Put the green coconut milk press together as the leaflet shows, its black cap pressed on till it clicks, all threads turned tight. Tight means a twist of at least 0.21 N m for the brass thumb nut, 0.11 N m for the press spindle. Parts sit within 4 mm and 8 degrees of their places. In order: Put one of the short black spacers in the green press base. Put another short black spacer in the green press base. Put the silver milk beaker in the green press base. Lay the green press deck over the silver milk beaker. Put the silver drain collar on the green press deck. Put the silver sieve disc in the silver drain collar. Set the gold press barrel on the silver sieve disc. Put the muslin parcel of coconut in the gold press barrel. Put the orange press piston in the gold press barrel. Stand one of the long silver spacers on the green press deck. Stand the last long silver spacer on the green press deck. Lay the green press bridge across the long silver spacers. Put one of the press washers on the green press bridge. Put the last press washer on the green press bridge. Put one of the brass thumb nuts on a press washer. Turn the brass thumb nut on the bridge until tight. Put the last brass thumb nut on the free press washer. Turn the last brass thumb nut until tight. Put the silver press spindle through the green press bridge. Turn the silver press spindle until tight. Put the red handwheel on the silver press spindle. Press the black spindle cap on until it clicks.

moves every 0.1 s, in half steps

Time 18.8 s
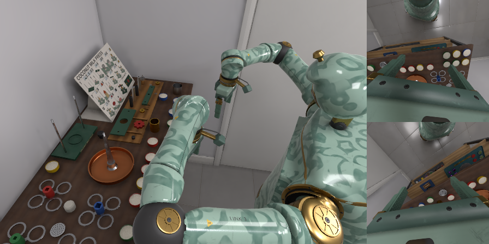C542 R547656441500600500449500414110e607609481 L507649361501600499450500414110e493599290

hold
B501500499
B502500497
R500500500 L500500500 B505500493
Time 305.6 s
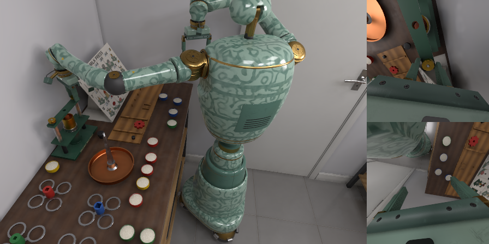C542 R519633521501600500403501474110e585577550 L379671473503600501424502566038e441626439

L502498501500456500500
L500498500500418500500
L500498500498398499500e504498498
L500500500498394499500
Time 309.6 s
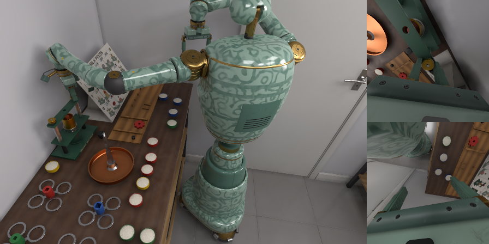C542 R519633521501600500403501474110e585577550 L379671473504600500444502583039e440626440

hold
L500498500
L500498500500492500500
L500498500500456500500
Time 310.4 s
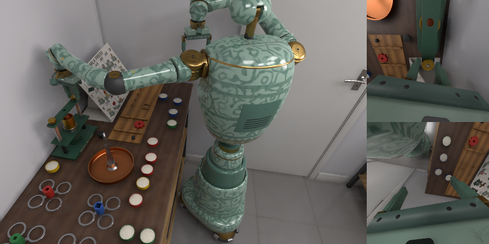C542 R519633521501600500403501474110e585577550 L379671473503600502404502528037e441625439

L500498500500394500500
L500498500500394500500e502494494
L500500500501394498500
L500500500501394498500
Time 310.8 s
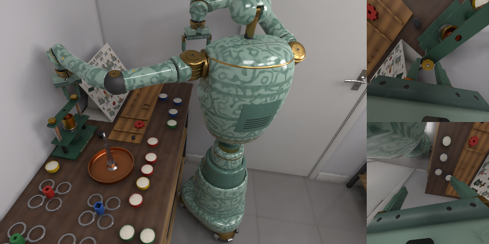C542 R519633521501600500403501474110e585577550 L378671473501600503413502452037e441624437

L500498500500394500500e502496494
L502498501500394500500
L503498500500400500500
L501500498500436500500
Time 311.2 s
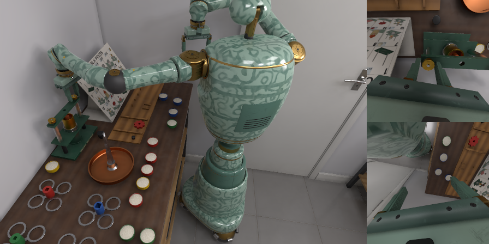C542 R519633521501600500403501474110e585577550 L378671473498600502471501404037e442622436

hold
hold
hold
L502498501500542500480
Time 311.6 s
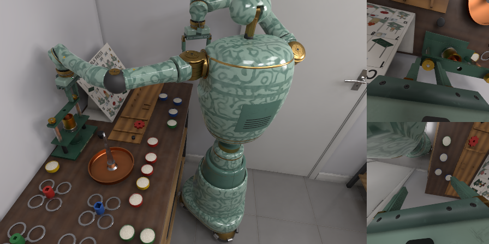C542 R519633521501600500403501474110e585577550 L378671473498600502481501402037e442622436

L502498501500584500500e498510503
L502498501501602498500
L502498501501602498500
L502498501500604500500e496510505
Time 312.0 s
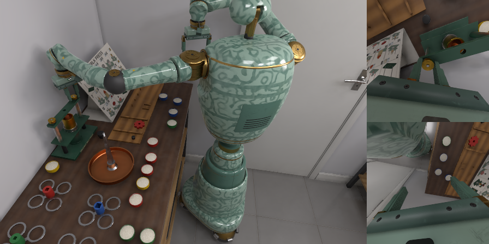C542 R519633521501600500403501474110e585577550 L378671473501600502424502435029e441623437

L502498501502598501500
L503498500503562500500
L503500500501524498500
hold
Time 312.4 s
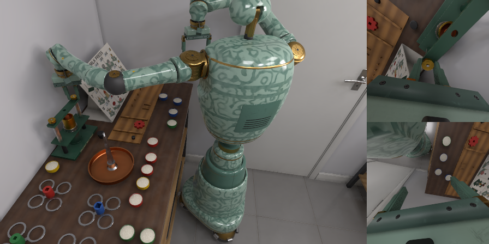C542 R519633521501600500403501474110e585577550 L378671473502600503403502476029e441624438

hold
L502500501500542500500
L503500500500584500500
Re499500502 L503498500501600498500e497508508
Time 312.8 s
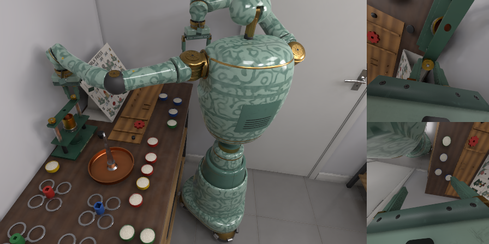C542 R519633521501600500403501474110e585577550 L379671473502600502400502506028e441624438

L503498500501602498500
L503498500500604500500
L502500497500598500500
L501500498498562499500
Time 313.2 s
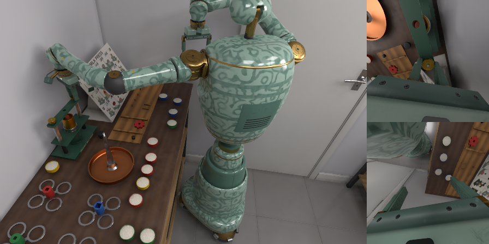C542 R519633521501600500403501474110e585577551 L379671473503600500430502571028e441625439

L501498498498524499500
hold
hold
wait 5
L501498498500500500510
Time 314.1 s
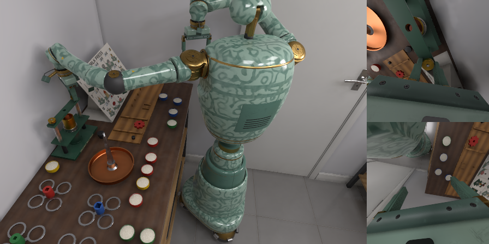C542 R519633521501600500403501474110e585577551 L379671473504600500437503578028e440625440

L501498498500500500509
hold
hold
L500498500500478500500
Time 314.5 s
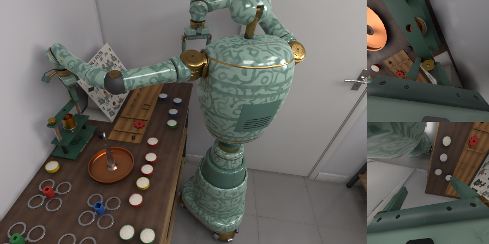C542 R519633521501600500403501474110e585577551 L379671473504600500437503578037e440625440

L500498500500436500500e504504498
L502500501500404500500
L502500501500394500500
L501500498500394500500
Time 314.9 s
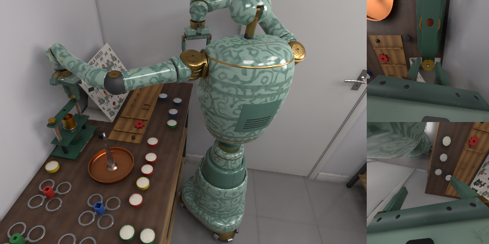C542 R519633521501600500403501474110e585577551 L379671473503600501404503529037e441625439

L500498500501394498500e504498495
L500498500501394498500
L500498500500394500500
L500498500500394500500
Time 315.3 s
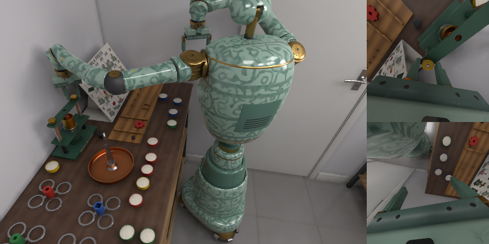C542 R519633521501600500403501474110e585577551 L379671473501600503412502453037e441624437

L500500500500392500500e503496492
L500500500500392500500
L500500500500394500500
L501498498500418500500
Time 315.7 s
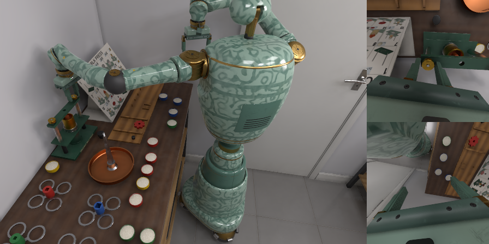C542 R519633521501600500403501474110e585577551 L378671473498600502472502404037e442622436

L501498498500460500500
hold
hold
hold
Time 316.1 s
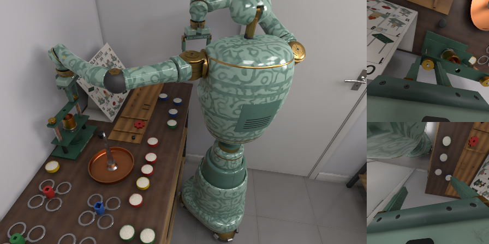C542 R519633521501600500403501474110e585577551 L378671473498600502489501401037e442621436

L502498501500500500500
L503498500500522500480
L503500500500562500500e496514502
L502500501501592498500
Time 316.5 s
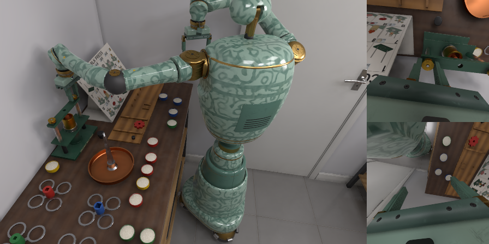C542 R519633521501600500403501474110e585577551 L379671473498600502470501405030e442622436

L502500501501604498500
L502498501502604501500
L502498501502602501500
L502498501501580498500
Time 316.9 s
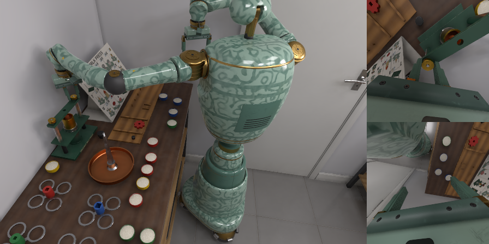C542 R519633521501600500403501474110e585577551 L379671473501600503410502457030e442623437

L502498501501542498500
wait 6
L503498502
hold
hold
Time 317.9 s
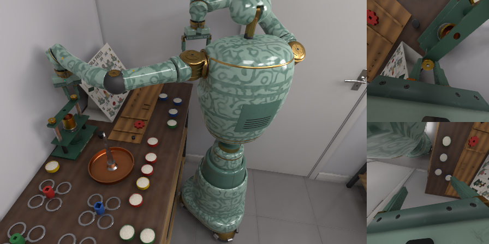C542 R519633521501600500403501474110e585577551 L378671473502600503406503467029e441623438

hold
Re500500500 L504498501500544500500e499510504
L504498501500586500500
L503498502501602498500
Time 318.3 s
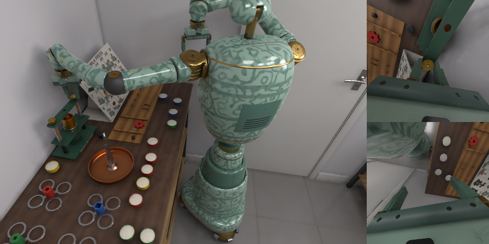C542 R519633521501600500403501474110e585577551 L379671473503600502400502506028e441625438

L504500501501602498500
L504500498501604498500
L502498497501598498500e497508510
L501498498498562499500
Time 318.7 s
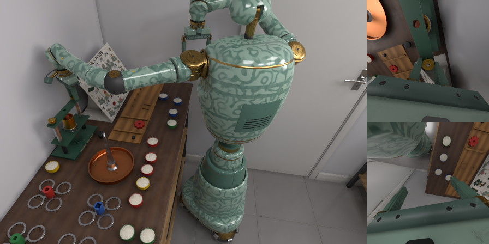C542 R519633521501600500403501474110e585577551 L379671473505600501428503569028e440625440

L503500500498524499500
hold
hold
L503500500500500500510
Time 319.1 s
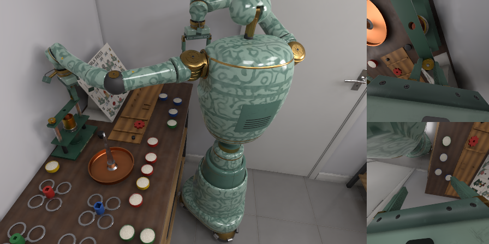C542 R519633521501600500403501474110e585577551 L379671473504600500431503572028e440626440

hold
hold
L501498498
L501498498500492500500
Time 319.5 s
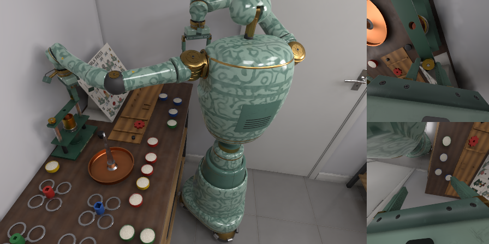C542 R519633521501600500403501474110e585577551 L379671473504600500431503572038e440626440

L500498500500456500500
L500500500500416500500
L500500500500398500500
L500498500500394500500e504498495
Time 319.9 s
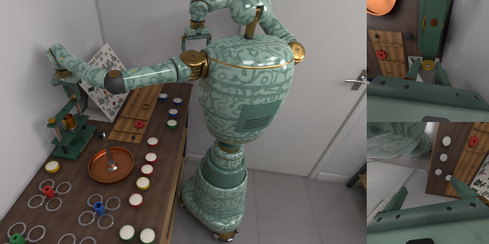C542 R519633521501600500403501474110e585577551 L379671473503600502402503520038e441625439

L500498500500392500500
L500498500500394500500
L500500500500394500500
L500500500500394500500e500496493
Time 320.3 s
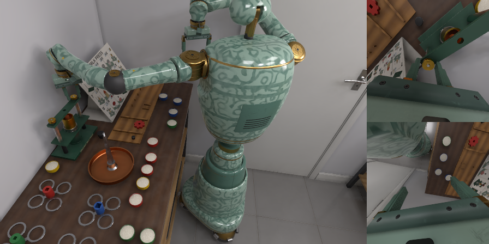C542 R519633521501600500403501474110e585577551 L379671473501600503417502445038e441623437

L500498500500394500500
L500498500500394500500
L500500500500394500500e501498496
L500498500500400500500
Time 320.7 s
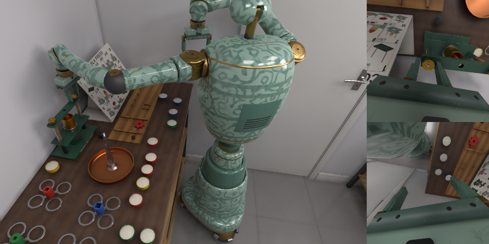C542 R519633521501600500403501474110e585577551 L378671473498600502479502402038e442622436

L500498500501436498500
hold
hold
hold
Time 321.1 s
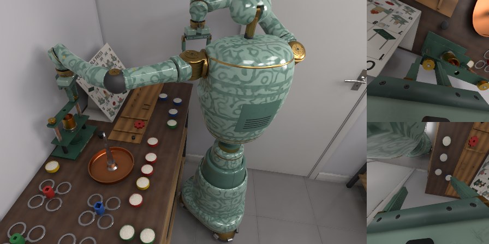C542 R519633521501600500403501474110e585577551 L378671473498600502498502400038e442622436

L503500500502542501479
L503500500502584501500
L502498504502602501500
L500498503500604500500e495512506
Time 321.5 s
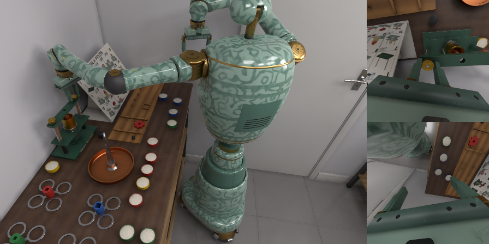C542 R519633521501600500403501474110e585577551 L379671473499600503452502412030e442622436

L502498504500604500500
L503498502503596500500
L503498502503562500500
hold
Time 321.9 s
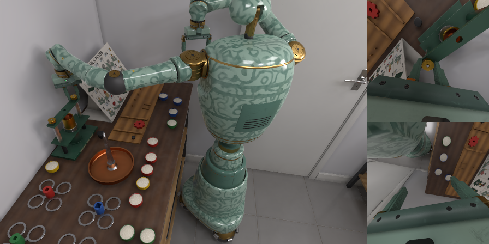C542 R519633521501600500403501474110e585577551 L379671473502600503410503457030e441624437

hold
hold
L503498502500502500512
hold
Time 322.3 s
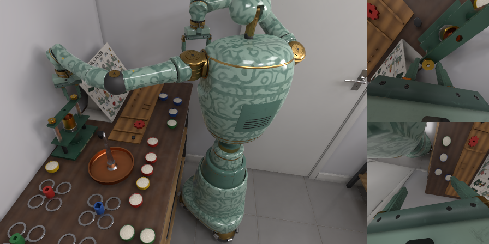C542 R519633521501600500403501474110e585577551 L379671473501600503409503460041e441624437

hold
hold
L502494501
L502486504
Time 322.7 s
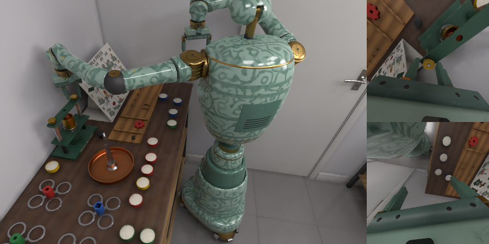C542 R519633521501600500403501474110e585577551 L379671473502600503408503460041e441624437

L506474512500498500500
L514462524500496500500
L523452538500494500500
L531444552500492500500
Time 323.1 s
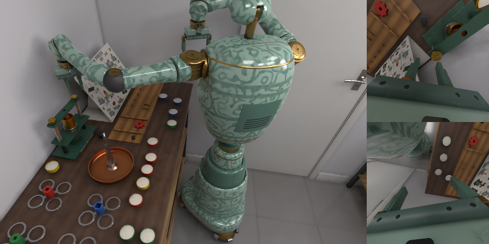C542 R519633521501600500403501474110e585577551 L382662480501600504410503457041e441622438

L538446565500488500500
L545454580500488500500
L550468586501486498500
L550484589501486498500
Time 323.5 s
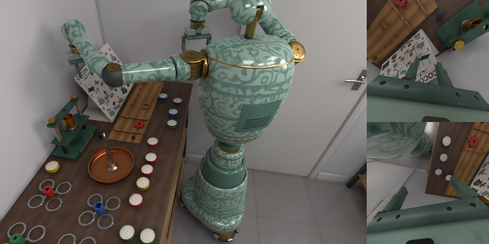C542 R519633521501600500403501474110e585577551 L390654494501600504414502450041e439620443

L551502587501486498500
L550520589500486500500
L550534589500486500500
L550542589501486498500
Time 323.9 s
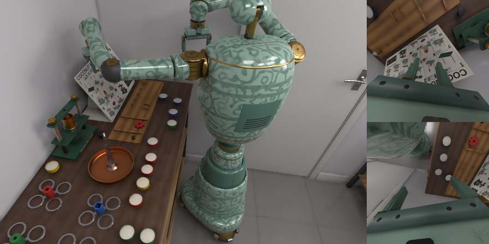C542 R519633521501600500403501474110e585577551 L402658516500600503420502440041e437619451

L551546587501486498500
L550548586500488500500
L550546586500488500500
L550546586503486500500e491502561
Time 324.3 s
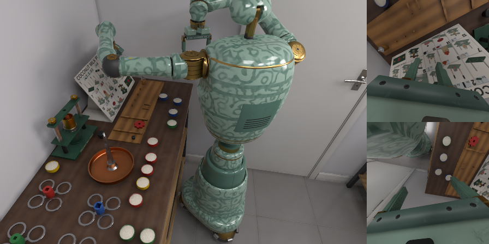C542 R519633521501600500403501474110e585577551 L413669534500600503427502432041e435621462

L551548587503486500500
L548544588502486501500
L550548586500486500500
L548548588500486500500
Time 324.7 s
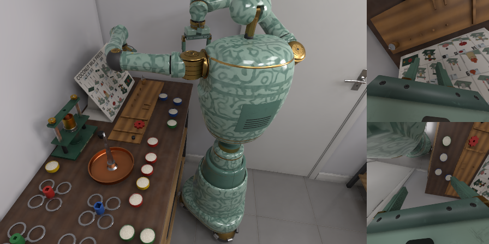C542 R519633521501600500403501474110e585577551 L422678551500600503433502425041e435622478

L548546588502488501500
L548546588502488501500
L548546585502486501500
L546544584502486501500
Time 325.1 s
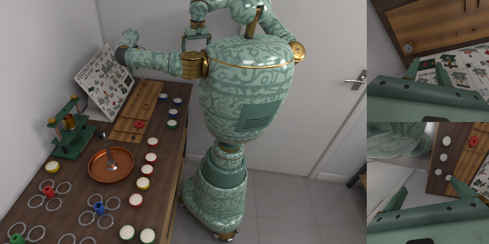C542 R519633521501600500403501474110e585577551 L434690572499600503442501418041e439626496

L543540576502488501500
L535532562503490500500
L525524547503494500500
L517516531502496501500
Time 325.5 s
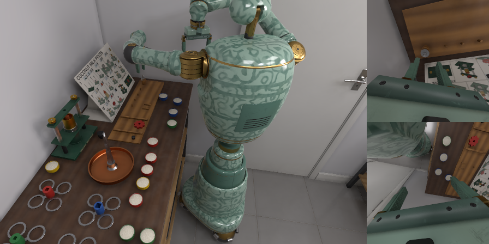C542 R519633521501600500403501474110e585577551 L441697584499600503447502415041e446630510

L511508519
hold
hold
hold
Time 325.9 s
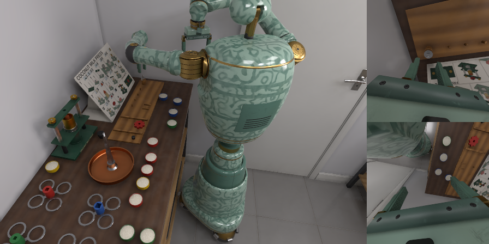C542 R519633521501600500403501474110e585577551 L442697585498600503448502415041e447631512

hold
hold
L498500499
L498500499500498500500
L498498499
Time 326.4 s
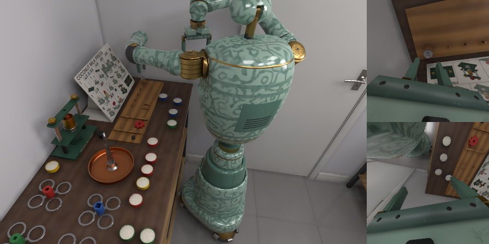C542 R519633521501600500403501474110e585577551 L441698585498600503449502414041e447631512

hold
hold
L501506498498502499500
L501516498497502498500
L504528498494500498500
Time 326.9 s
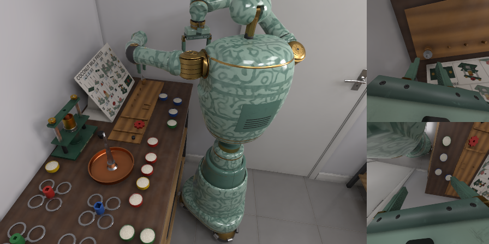C542 R519633521501600500403501474110e585577551 L441699585499600502448502415041e448632513

L504538498496500499500
L503544500497500498500
L500546497
L501538498
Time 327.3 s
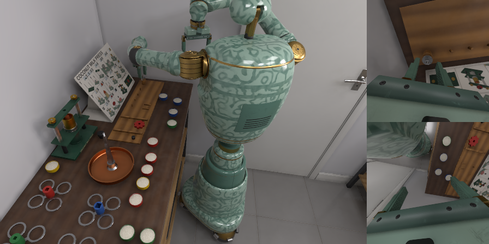C542 R519633521501600500403501474110e585577551 L442708585501600499448500415041e451636516

L501528498
L500516500
L501508498499502502500
hold
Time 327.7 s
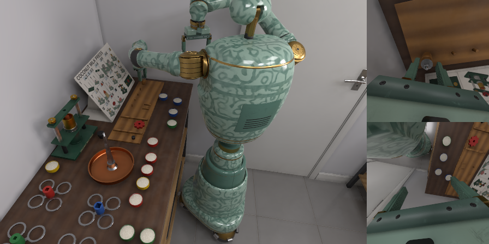C542 R519633521501600500403501474110e585577551 L442713585501600499448499415041e452638516

hold
L500498500500500500460
hold
hold
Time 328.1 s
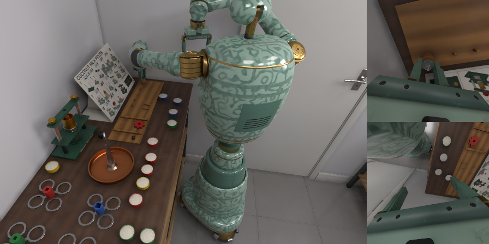C542 R519633521501600500403501474110e585577551 L442713585501600499447499415028e452638517

hold
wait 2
L500484500
L501466498e489476494
L500438497
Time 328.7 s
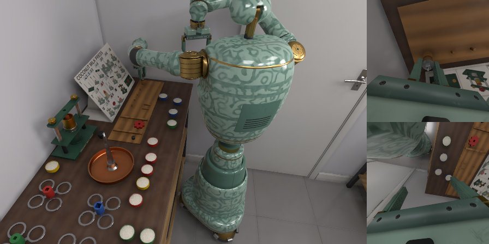C542 R519633521501600500403501474110e585577551 L442708585500600499447499415028e451636516

L497420490
L488414476
L479422456
L468436433
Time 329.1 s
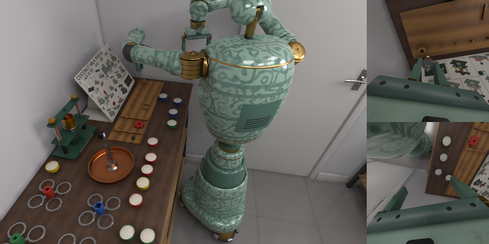C542 R519633521501600500403501474110e585577551 L439693580500600499447499415028e445628509

L459450415
L454460406
L453462403498502499500
L452462402
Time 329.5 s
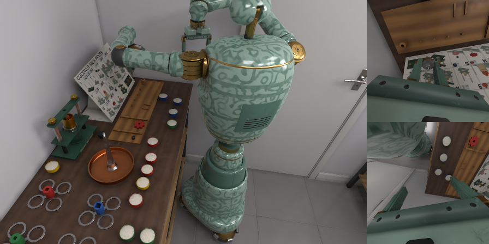C542 R519633521501600500403501474110e585577551 L429682559500600499447500415028e437624490

L452462402
L453464403500502500500
L453464403
L452462402498502499500
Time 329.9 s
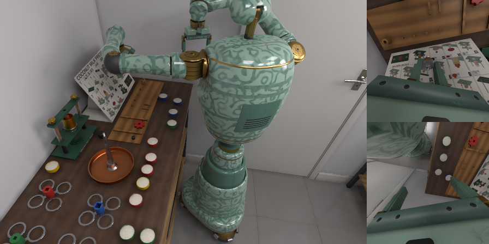C542 R519633521501600500403501474110e585577551 L419675539500600500446500416028e434621470

L452462402
L453464403
L453464403
L452462402500502500500
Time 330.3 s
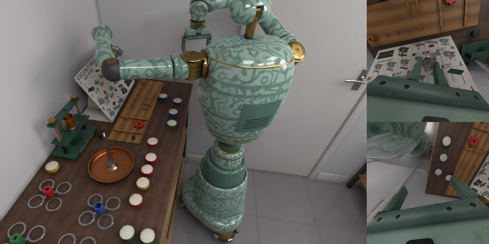C542 R519633521501600500403501474110e585577551 L409667518501600500445500416028e436620454

L452464402
L450468404
L450472404497502500500
L450478401e515508458
